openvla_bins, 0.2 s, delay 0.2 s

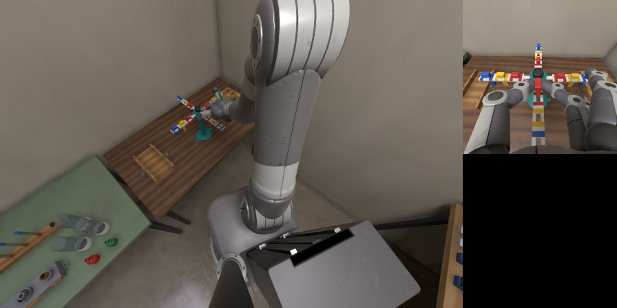R -124 -242 799, -65 -27 71, 68 -63 39, 8, tips 0 -20 175, 30 94 177, 0 11 178, -30 94 176. Base. Camera 868, 0 -50 -86

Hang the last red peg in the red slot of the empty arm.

129 130 132 130 129 130 0 128 128 128 128 128 128 128 128 128 128 128 128 128 128 128
